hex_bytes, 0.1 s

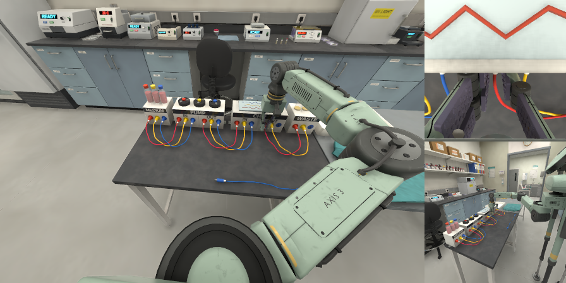R 252 447 516, 0 100 0, 100 0 -10, 14. Base. Head 5 47. Camera 509, 0 73 68, 100 0 0

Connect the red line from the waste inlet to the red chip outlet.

800800800800800800CDB800800800800800
